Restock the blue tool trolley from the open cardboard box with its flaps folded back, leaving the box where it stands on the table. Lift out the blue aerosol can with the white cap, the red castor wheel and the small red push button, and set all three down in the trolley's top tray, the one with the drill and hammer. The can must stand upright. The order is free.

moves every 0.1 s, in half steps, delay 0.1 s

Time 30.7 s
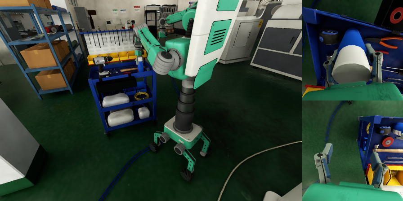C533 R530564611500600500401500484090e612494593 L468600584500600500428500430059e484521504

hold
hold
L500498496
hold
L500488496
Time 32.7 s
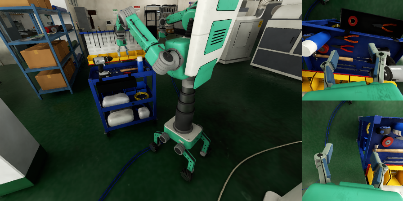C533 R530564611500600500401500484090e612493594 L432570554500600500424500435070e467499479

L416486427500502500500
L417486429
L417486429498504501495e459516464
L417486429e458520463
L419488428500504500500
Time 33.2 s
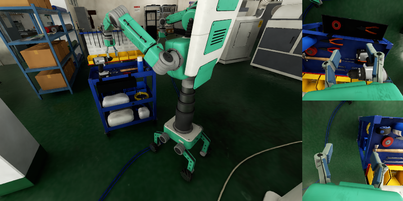C533 R530565611500600500401500484090e612494594 L411567537501600500422500437065e457498466

L421488431
L431488440501502502500
L449490453
L468492471498502501497
L486496485
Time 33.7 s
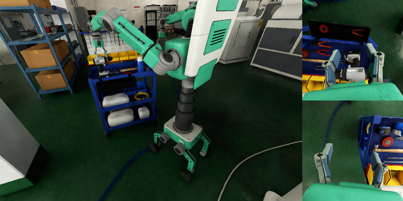C533 R530564611500600500401500484090e612494594 L394565522500600501421501439065e449501457

hold
hold
hold
hold
hold
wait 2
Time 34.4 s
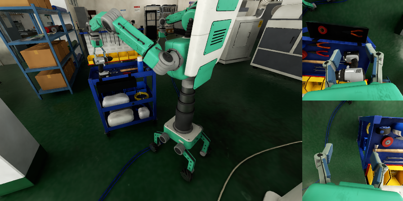C533 R530564611500600500401500484090e612494594 L392565521500600500421500439062e449502457

hold
L501496497
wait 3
B500501501
B499506506
B498513514
B496521523
B494528532
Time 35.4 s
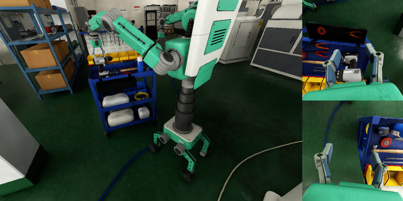C533 R527565610499600499402499483090e609494592 L391564517500600499422499438062e448502453

B492535541
B491542549
B489548557
B487553563
B486558569
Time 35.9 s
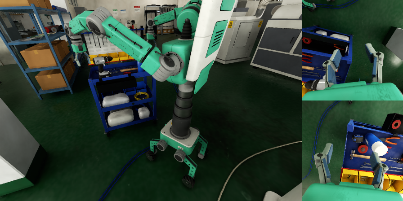C533 R496565584500600500405500468090e579493580 L375565472500600500432500427062e441502417

B485562575
B483566580
B482569583
B481572585
B481573587
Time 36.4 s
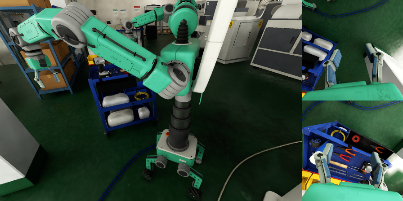C533 R453565531500600500417500444090e534493549 L366565390500600500454500411062e445502356

B481574588
B481573587
B481572586
B481570584
B483567581
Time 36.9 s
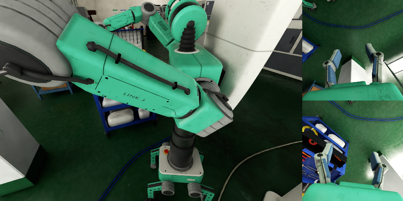C533 R423565457501600500438500421090e495494500 L383565297500600500483500401062e469501288

B484564577
B485560572
B486555566
B488550560
B490544552
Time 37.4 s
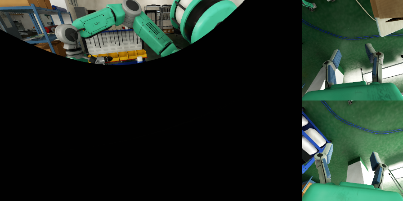C533 R416564388500600500461500408090e475494450 L421565223500600501510501401062e505501239

B492537544
B493530536
B495523528
B497516518
L501496506 B499508509
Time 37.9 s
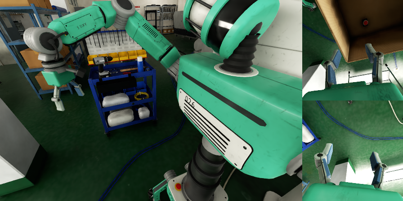C533 R421564350500600500476500403090e469494420 L450565188500600501525501403062e531501216

hold
hold
hold
hold
hold
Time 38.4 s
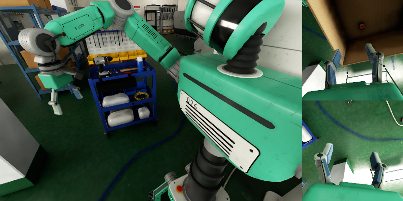C533 R421565347500600500477500403090e469494417 L453565186500600500526500404062e533501214

R504496498 L511504477500498500500
L520514457500494500500
L527536441501490502500
L529560435501490502500
L523584451
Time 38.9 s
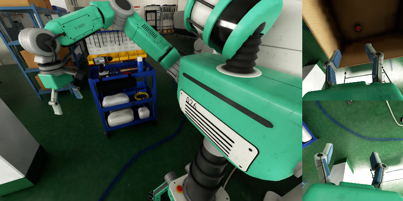C533 R422564347500600500477500403090e469494416 L456568178500600500530500405062e535504210

L513598472
L506606490
L504606498
L504604503
L502596504
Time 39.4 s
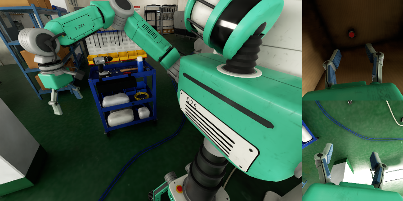C533 R422564347500600500477500403090e469494416 L459594171500600501532501405062e533513204

L502576504e484546490
L502550504e488536493
L504524503e492522497
Le493514499
hold
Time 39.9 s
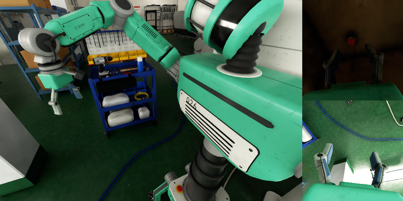C533 R422564347500600500477500403090e469494416 L459612171500600501532501405062e530522202

hold
L501512502
L500530504498498501500
L498548505
L498552505
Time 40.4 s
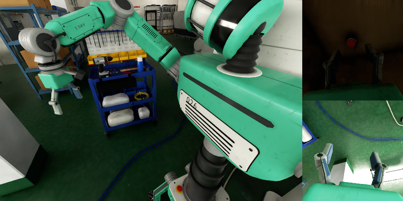C533 R422564347500600500477500403090e469494416 L459615171500600500533500405062e530523202

L502556504
L501552502
L503542501
L501530502
L504514503
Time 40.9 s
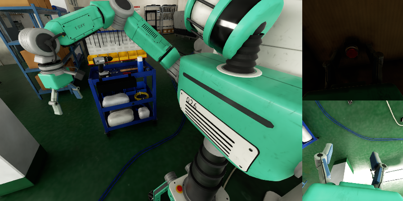C533 R422564347500600500477500403090e469494416 L458629171500600500533500406062e526532202

L503502501
L503496501
L501496502500500500460
L501496502500500500460
L503496501500500500460
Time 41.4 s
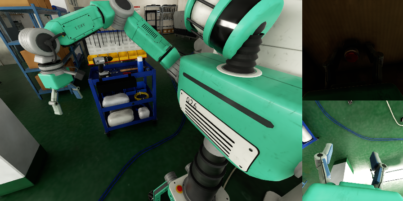C533 R422564347500600500477500403090e469494416 L458631171500600500533500406062e526533202

hold
hold
L502496504500500500460
L502498504500500500490
L501498502500500500490
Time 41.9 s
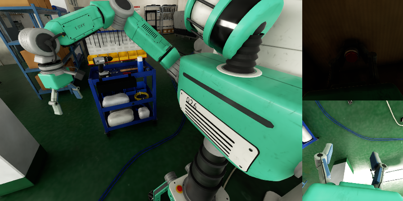C533 R422564347500600500477500403090e469494416 L458631171500600500533500406030e526533201

L503496501500500500490
hold
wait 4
L501472502
L501444502
L501412502
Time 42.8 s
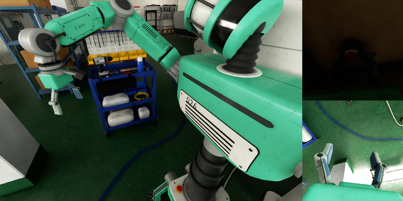C533 R421564347500600500477500403090e469494416 L458630171500600500533500406030e526532202

L504396503
L504384503
L504382503e519454507
L502380504e518458509
L502382504e512462512
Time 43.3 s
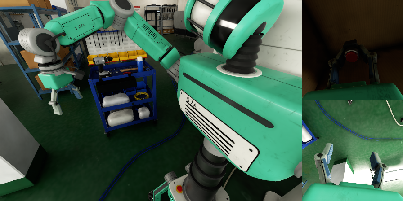C533 R422564347500600500477500403090e469494416 L458605172500600500533500406030e531517203

L502384513e509462518
L501386520500498500500e508462521
L501390530e506462526
L501398535e504466527
L503420534e500476522
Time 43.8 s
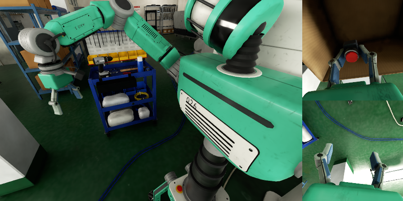C533 R422564347500600500477500403090e469494416 L458576175499600500534500406030e536505207

L501444526e496486515
L501472515
hold
hold
hold
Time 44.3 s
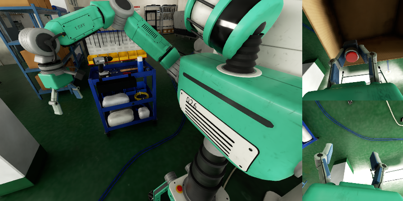C533 R422564347500600500477500403090e469494416 L458564180500600500534500406030e538500211

B500499500
B501496497
B502491490
B503485482
B504478474
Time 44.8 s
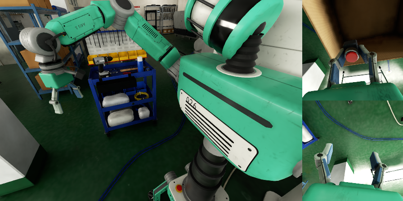C533 R421564349500600500476500403090e469494419 L456565182499600501533501406030e535500212

L499492512497500499500 B505471467
B506465460
B506459453
B507454446
B508449440
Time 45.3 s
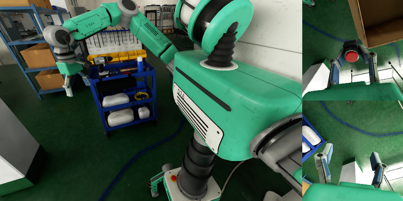C533 R416564381500600500464500407090e473494445 L430565211500600500521500402030e513499232

B508445434
B508440429
B509436424
B509432420
L504494505 B509429417
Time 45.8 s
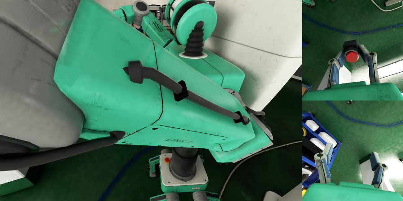C533 R419564441500600500443500418090e489494490 L392565273500600500497500400030e477499273

B509427415
B509425412
B509424411
B509424411
B509424411
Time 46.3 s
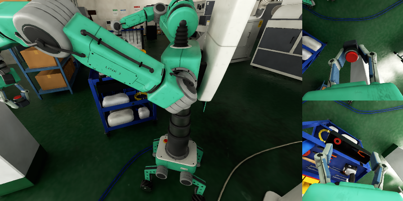C533 R443564515500600500421500439090e524494540 L366565363500600500467500406030e448499337

B509425411
B510426413
B509428415
B509430418
B508433421
